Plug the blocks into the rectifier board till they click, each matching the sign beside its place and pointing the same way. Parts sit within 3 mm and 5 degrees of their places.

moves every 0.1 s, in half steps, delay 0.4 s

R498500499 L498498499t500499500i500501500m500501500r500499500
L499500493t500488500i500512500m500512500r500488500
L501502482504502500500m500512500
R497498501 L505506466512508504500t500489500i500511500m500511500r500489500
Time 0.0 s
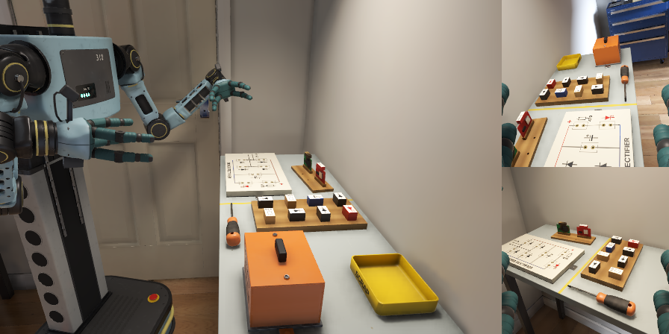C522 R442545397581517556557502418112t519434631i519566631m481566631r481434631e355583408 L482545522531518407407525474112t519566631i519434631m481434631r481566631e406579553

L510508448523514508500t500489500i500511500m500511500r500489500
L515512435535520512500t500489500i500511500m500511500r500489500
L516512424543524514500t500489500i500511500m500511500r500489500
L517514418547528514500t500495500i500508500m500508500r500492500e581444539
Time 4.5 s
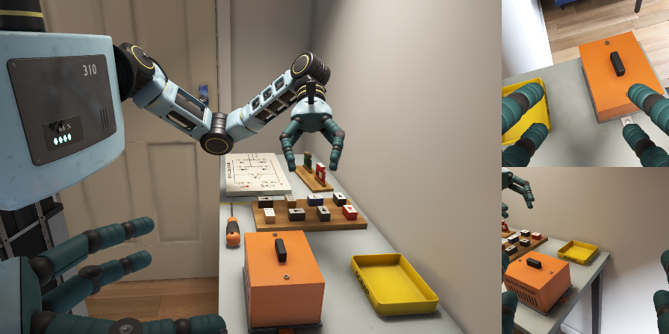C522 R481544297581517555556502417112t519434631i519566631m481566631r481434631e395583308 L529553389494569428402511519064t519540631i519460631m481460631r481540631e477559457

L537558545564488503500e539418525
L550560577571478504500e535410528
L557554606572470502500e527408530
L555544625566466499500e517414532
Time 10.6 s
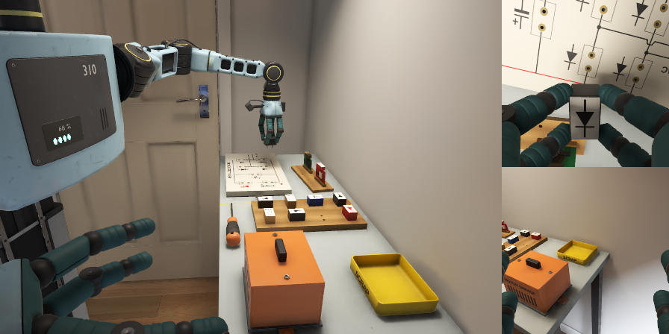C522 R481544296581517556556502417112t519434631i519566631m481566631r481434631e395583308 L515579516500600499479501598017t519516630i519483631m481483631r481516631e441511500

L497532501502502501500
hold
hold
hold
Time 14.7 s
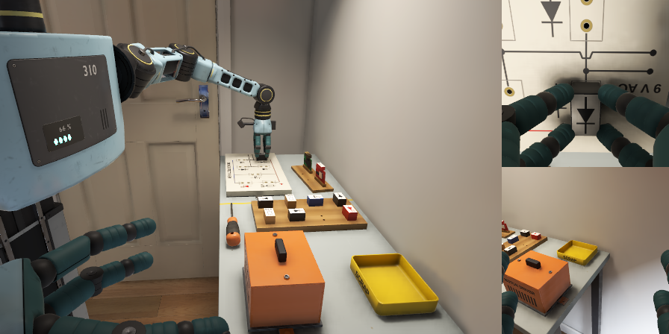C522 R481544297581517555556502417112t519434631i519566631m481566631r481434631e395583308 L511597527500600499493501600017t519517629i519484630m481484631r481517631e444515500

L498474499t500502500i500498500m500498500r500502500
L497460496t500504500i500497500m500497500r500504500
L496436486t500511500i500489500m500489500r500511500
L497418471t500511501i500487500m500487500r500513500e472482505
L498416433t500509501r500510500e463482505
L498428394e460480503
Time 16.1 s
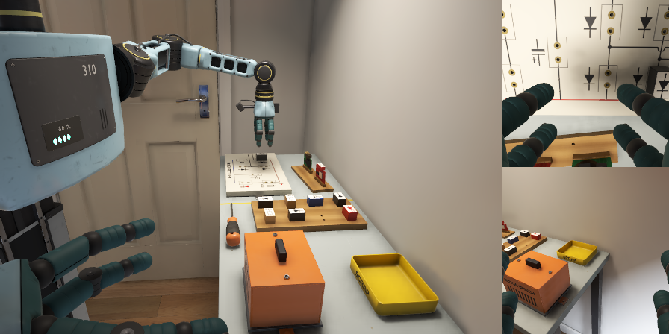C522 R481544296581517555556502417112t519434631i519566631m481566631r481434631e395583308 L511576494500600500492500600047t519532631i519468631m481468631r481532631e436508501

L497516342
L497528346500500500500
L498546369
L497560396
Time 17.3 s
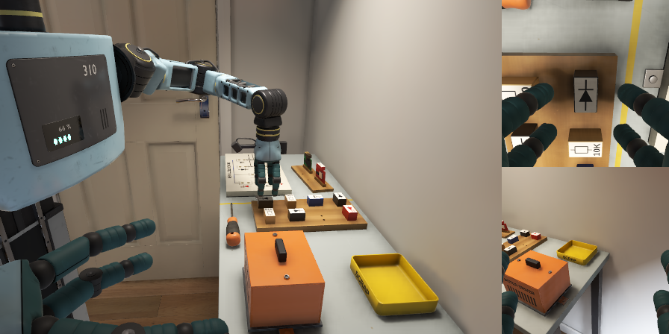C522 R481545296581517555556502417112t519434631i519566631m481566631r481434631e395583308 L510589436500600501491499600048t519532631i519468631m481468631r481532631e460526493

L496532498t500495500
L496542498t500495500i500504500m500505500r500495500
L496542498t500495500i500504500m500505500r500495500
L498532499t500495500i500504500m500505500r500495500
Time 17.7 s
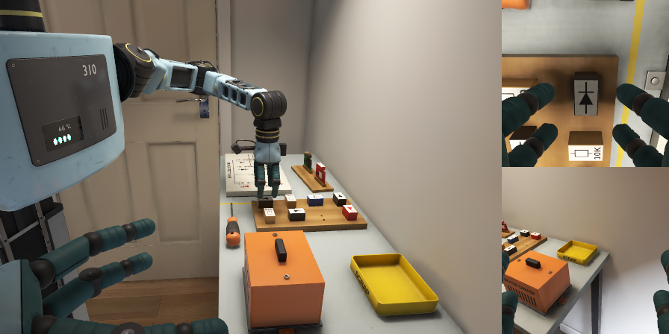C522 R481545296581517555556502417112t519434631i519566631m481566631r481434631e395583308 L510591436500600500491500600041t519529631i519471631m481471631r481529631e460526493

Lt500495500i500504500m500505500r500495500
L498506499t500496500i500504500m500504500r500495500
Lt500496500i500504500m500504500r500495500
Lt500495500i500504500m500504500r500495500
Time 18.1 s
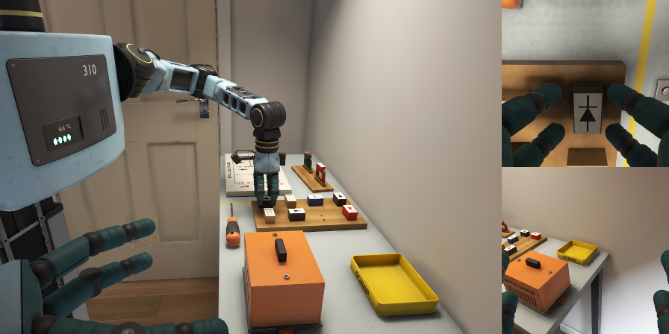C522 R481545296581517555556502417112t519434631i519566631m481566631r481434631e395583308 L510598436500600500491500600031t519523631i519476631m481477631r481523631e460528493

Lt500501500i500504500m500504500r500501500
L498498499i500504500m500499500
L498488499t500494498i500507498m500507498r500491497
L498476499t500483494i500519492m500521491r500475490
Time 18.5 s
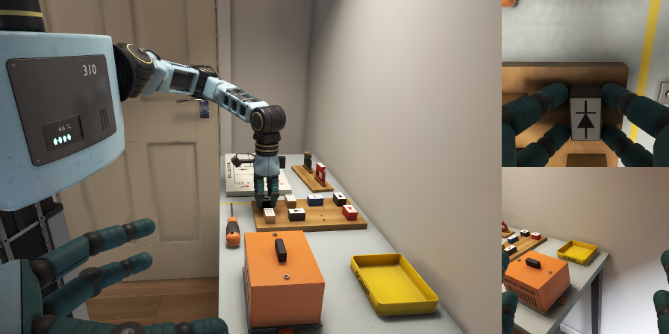C522 R481544296581517555556502417112t519434631i519566631m481566631r481434631e395583308 L510599436500600500491500600022t519518631i519480631m481481631r481519631e460529493

L497454501t500475488i500531483m500533481r500465481
L496434503498496499500t500475487i500534480m500536478r500465479
L493416521500478500500t500477489r500466480
L490410544500456500500
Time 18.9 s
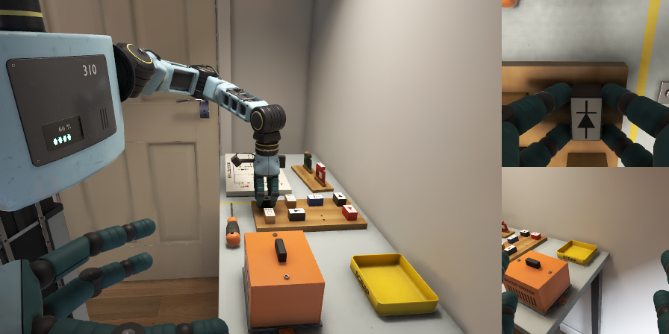C522 R481545296581517555556502417112t519434631i519566631m481566631r481434631e395583308 L510597436500600500491500600019t519517631i519482631m481482631r481518631e460528493

L484426564500436500500
L483448575499424502500
L481468578499418502500
L482478579499414502500
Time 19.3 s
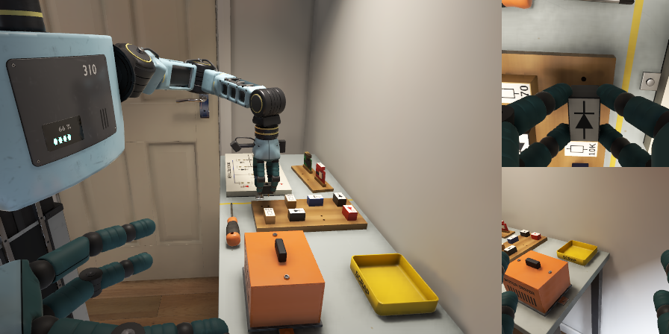C522 R481545296581517556556502417112t519434631i519566631m481566631r481434631e395583308 L509584439501600500480500598017t519516630i519482631m481483631r481516630e457523495

L482486579500414500500e441464513
L481490581502414501500
L480494580502416501500
L479496582502416501500
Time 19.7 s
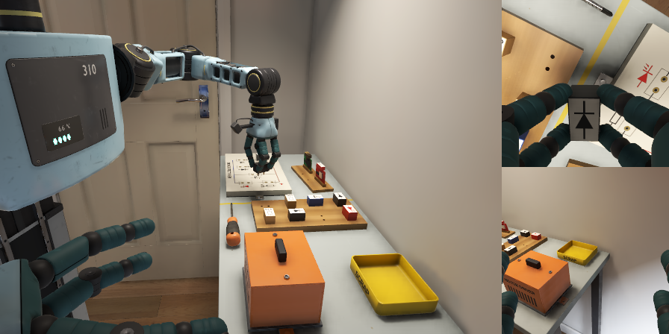C522 R481545296581517556556502417112t519434631i519566631m481566631r481434631e395583308 L506577453500600499437501578017t519516630i519482631m481483631r481516630e446514499

L480496583500416500500
L480498583500414500500
L481498581500414500500
L480498580502414501500
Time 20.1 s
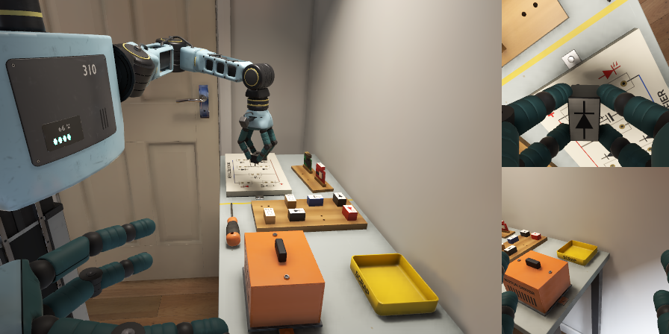C522 R481545296581517556556502417112t519434631i519566631m481566631r481434631e395583308 L504576467500600500407500537017t519516630i519482631m481483631r481516630e436508501

L481498581502416501500
L481498581502416501500
L481500581500416500500
L480500580501414498500i500535479
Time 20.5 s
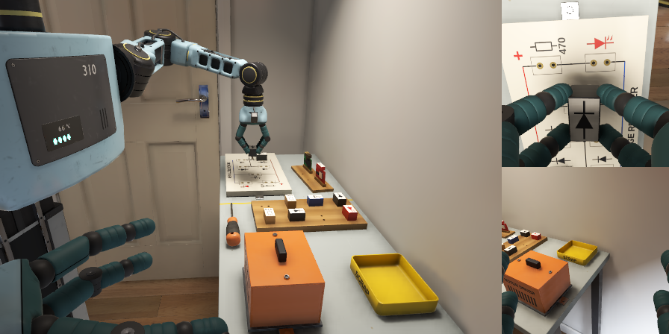C522 R481544296581517556556502417112t519434631i519566631m481566631r481434631e395583308 L501576481500600499401500485017t519516630i519482631m481483631r481516630e429503500

L479502582503414499500
L480504580502416501500e488496498
L481506581502416501500e491502500
L482510579500416500500
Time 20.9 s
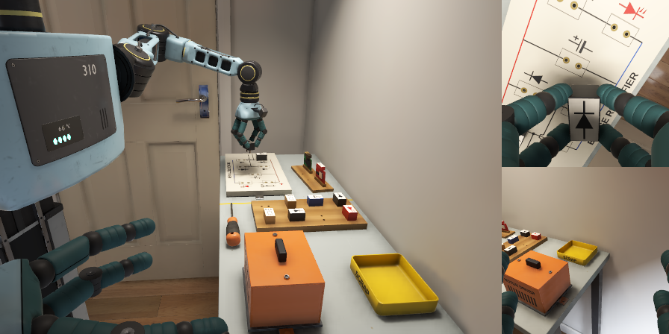C522 R481544296581517556556502417112t519434631i519566631m481566631r481434631e395583308 L498576496500600499421499438017t519516630i519482631m481483631r481516630e424500500

L481518581503414499500
L481530578502418501500
L484552568502434501500
L487572554503454499500
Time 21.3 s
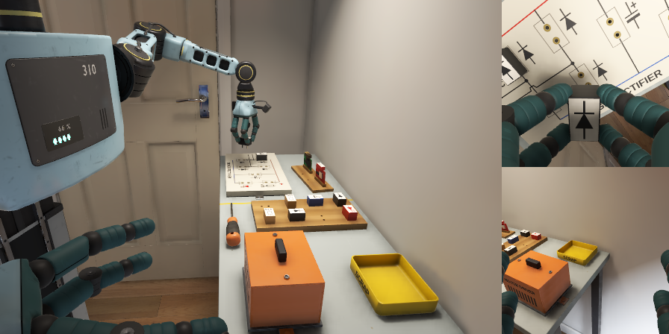C522 R481544296581517556556502417112t519434631i519566631m481566631r481434631e395583308 L495577510500600499462499407017t519516630i519482631m481483631r481516630e422500499

L492572532503476499500
L494556515
L497530501
hold
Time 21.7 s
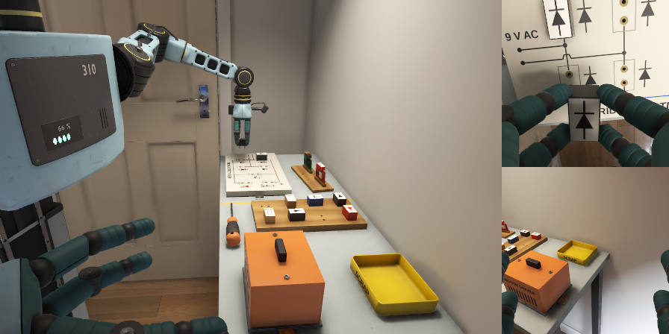C522 R481544296581517556556502417112t519434631i519566631m481566631r481434631e395583308 L492585523500600499504499400017t519516630i519482631m481483631r481516630e425502500

hold
hold
hold
L500502500504502500500
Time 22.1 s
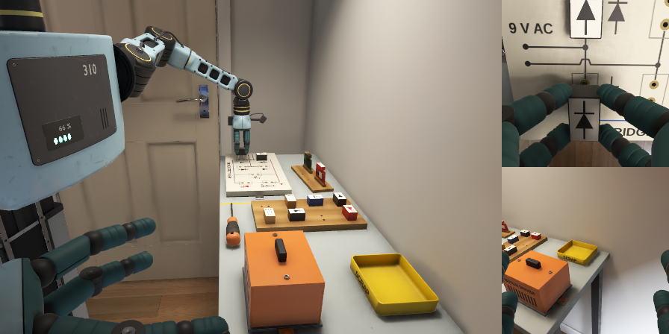C522 R481544296581517555556502417112t519434631i519566631m481566631r481434631e395583308 L492593525500600500508500400017t519516630i519482631m481483631r481516630e428504500

L503502499506502501500
L503506499506502501500
L501508498
L498510499
L498512499
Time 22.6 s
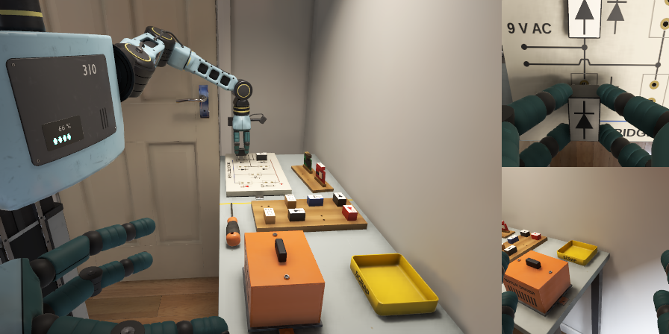C522 R481544297581517555556502417112t519434631i519566631m481566631r481434631e395583308 L492593525500600501507501400017t519516630i519482631m481483631r481516630e428504500

L498516499
L498518499t500478490i500535478m500536478r500467481
hold
L499506497
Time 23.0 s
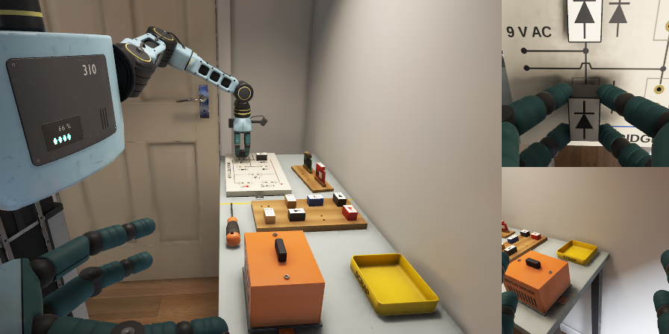C522 R481544296581517555556502417112t519434631i519566631m481566631r481434631e395583308 L492595525499600503507503400017t519516630i519482631m481483631r481516630e429504501

hold
hold
hold
L498510499
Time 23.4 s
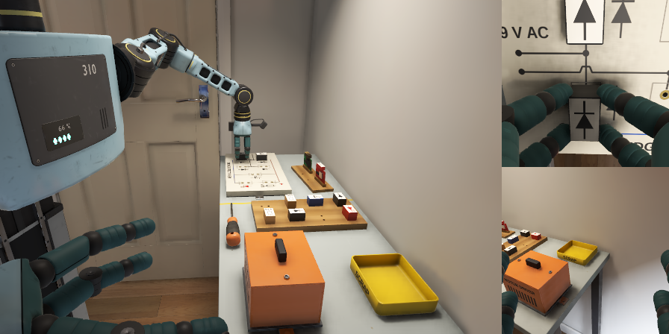C522 R481544296581517555556502417112t519434631i519566631m481566631r481434631e395583308 L492598525499600503507503400017t519516630i519483630m481483631r481517630e430505501

L498520499
L498530499
L498536499
L498536499t500477489i500534481m500535480r500466480
L498532499
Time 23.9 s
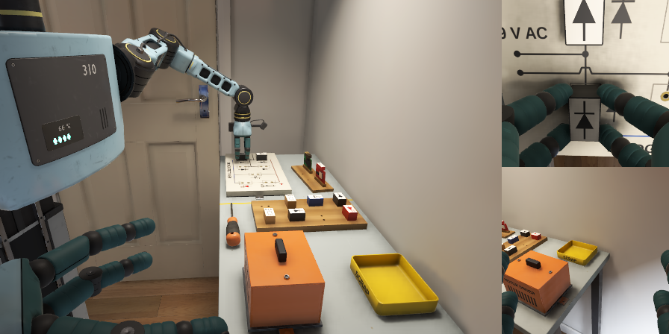C522 R481544296581517555556502417112t519434631i519566631m481566631r481434631e395583308 L492598525500600503507503400017t519516630i519483630m481483630r481516630e430505501

L498522499
L499508502
L499500502
L498494499
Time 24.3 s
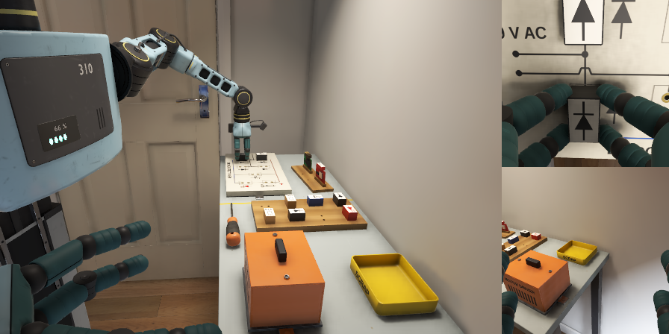C522 R480545295581516556556502417112t519434631i519566631m481566631r481434631e395583308 L492599525500600504507504400017t519515629i519482630m481482630r481516630e431506501

L498494499
hold
hold
L498492499t500482492i500527487m500528486r500473486
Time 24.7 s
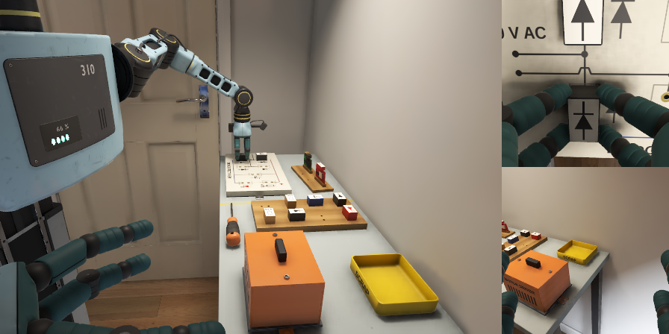C522 R481545296581517555556502417112t519434631i519566631m481566631r481434631e395583308 L492598525499600504507504400017t519515630i519482630m481483630r481516630e430505501

L498486499t500494498i500510497m500510497r500490497
L498474499t500501500i500499500m500499500r500501500
L499458497t500503500i500497500m500497500r500503500
L507428488500504500500t500504500i500495500m500495500r500504500
L519412474500512500500t500513500i500488500m500487500r500513500
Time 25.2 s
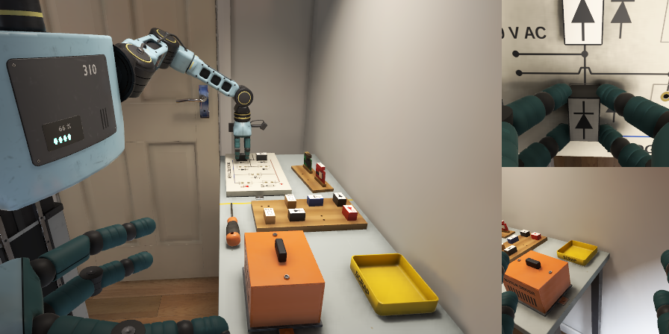C522 R481544297581517555556502417112t519434631i519566631m481566631r481434631e395583308 L492598525499600503507503400018t519516630i519482630m481482631r481517630e430505501

L546414443500530500500t500512501m500489500
L572430414500546500500m500492500
L591452390499560502500t500504500
L599470379497566501500t500502500
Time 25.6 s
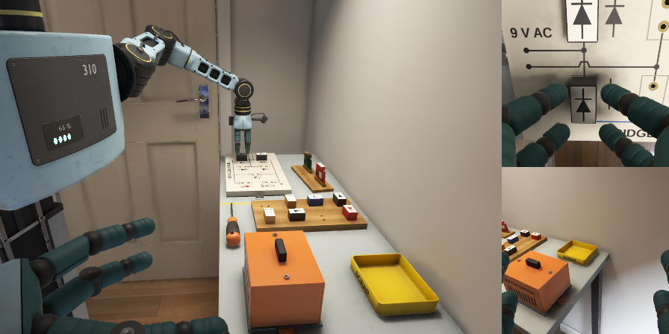C522 R481544296581517555556502417112t519434631i519566631m481566631r481434631e395583308 L494588523500600503504503400031t519523630i519476631m481476631r481523631e427502500

L601486375497568501500
L602494373498568499500
L601498375498568499500
L601498375498568499500
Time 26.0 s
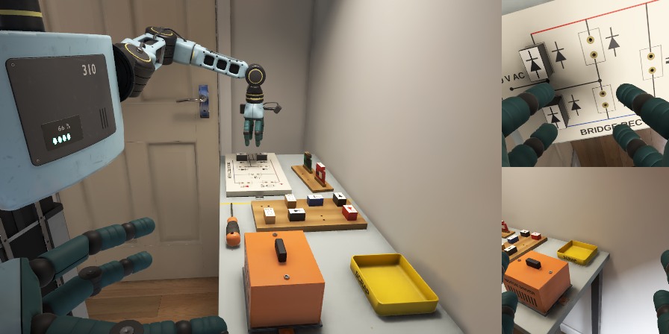C522 R481544296581517555556502417112t519434631i519566631m481566631r481434631e395583308 L508578507500600503473503404047t519532631i519469631m481469631r481531631e433505501

L601498375497568501500
L601498375497568501500e614562444
L601500375498568499500e618546429
L601502375498568499500e614536416
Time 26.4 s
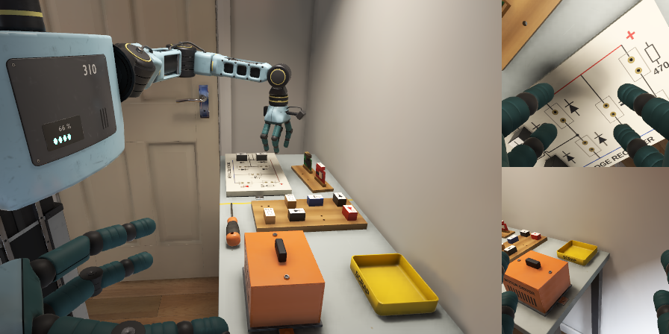C522 R481544296581517555556502417112t519434631i519566631m481566631r481434631e395583308 L526578485501600502436502423048t519532631i519468631m481469631r481532631e450517498

L601508375499568497500
L598518378498566499500
L586538392501554498500
L570554413501538498500
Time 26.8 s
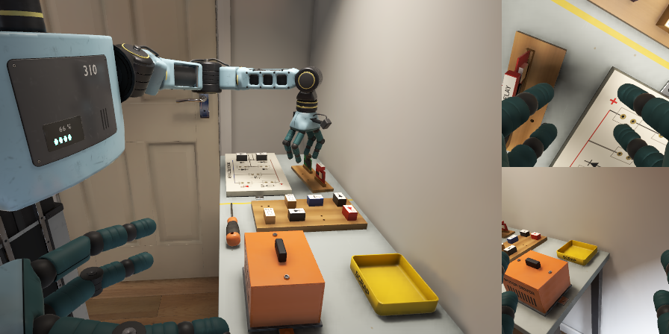C522 R481544296581517555556502417112t519434631i519566631m481566631r481434631e395583308 L544578463500600500411500455048t519532631i519468631m481469631r481532631e471526486

L543556446501520498500
L520548476
L503530495
hold
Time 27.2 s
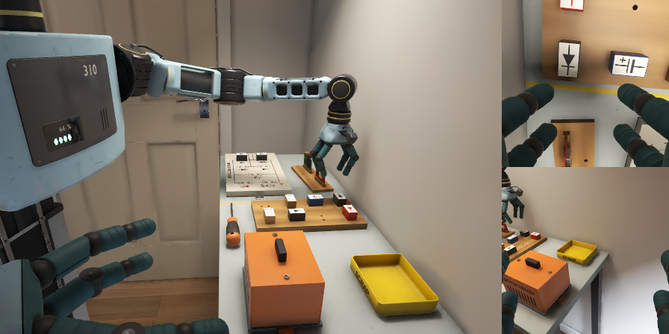C522 R481545296581517555556502417112t519434631i519566631m481566631r481434631e395583308 L559583444499600500401499488048t519532631i519468631m481468631r481532631e487530467

Li500499500
hold
L499500502i500498500
Lt500495500i500504500m500505500r500495500
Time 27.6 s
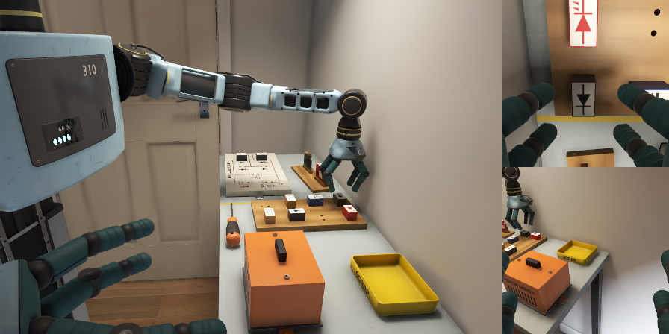C522 R481544296581517555556502417112t519434631i519566631m481566631r481434631e395583308 L562590440500600500400500491047t519532631i519469631m481469631r481532631e489533463

L499508502
L500516504t500495500i500505500m500505500
L498530504t500495500i500504500m500505500r500495500
L498540504t500495500i500505500m500505500r500495500
L497540501t500495500i500504500m500505500
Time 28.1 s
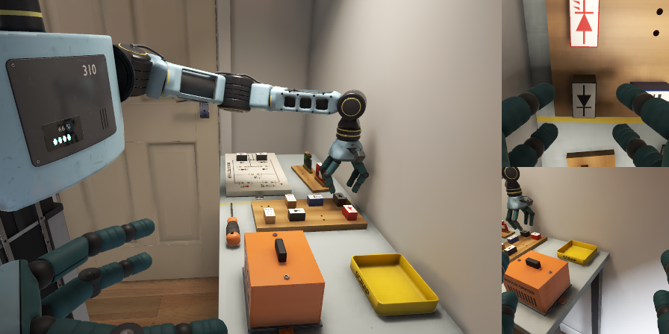C522 R481545296581517555556502417112t519434631i519566631m481566631r481434631e395583308 L562590441500600500400500491041t519529631i519471631m481471631r481529631e489533463

L498530499t500495500i500504500m500505500r500496500
L497516501t500495500i500504500m500505500r500496500
Lt500495500i500504500m500505500r500496500
Lt500495500i500504500m500505500r500496500
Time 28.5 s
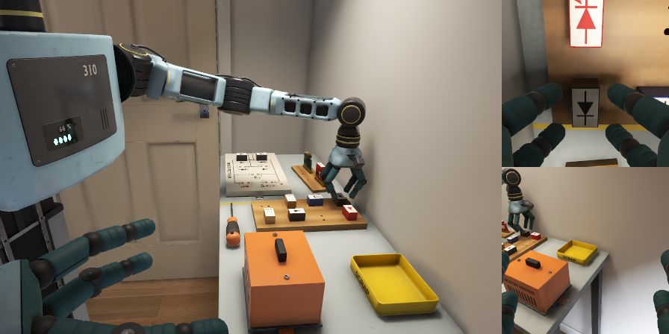C522 R481545296581517555556502417112t519434631i519566631m481566631r481434631e395583308 L562596441500600500400500491030t519523631i519476631m481477631r481524631e489535461

Lt500501500i500501500m500505500r500496500
Lt500496499i500507498m500507498r500493498
L498498499t500486494i500521491m500521490r500480491
L498488499t500477489i500533483m500532482r500468483
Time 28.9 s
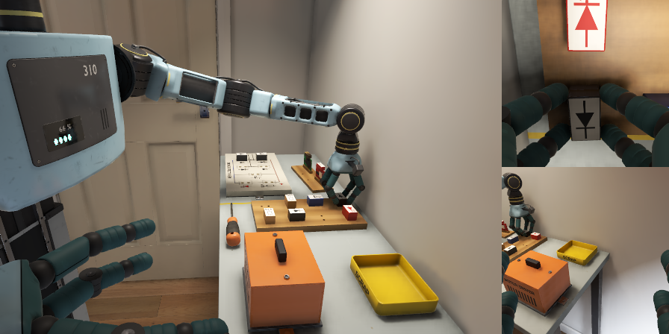C522 R481545296581517555556502417112t519434631i519566631m481566631r481434631e395583308 L562599441500600500400500491022t519517631i519480631m481482631r481520631e488536461

L498472499t500476488i500535481m500535479r500465480
L497448501
L493426505500504500500
L475408530500520500500i500534481
